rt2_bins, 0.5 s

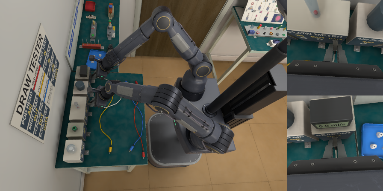R 652 -235 55, 56 0 -83, 0 -100 0, 11. L 649 -55 53, 57 1 -82, 1 -100 0, 11. Base. Camera 496 371 986, -14 -45 -88, -99 5 13

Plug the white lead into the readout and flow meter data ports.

0 128 128 128 128 128 128 255 132 128 129 128 128 128 254 128 128 128
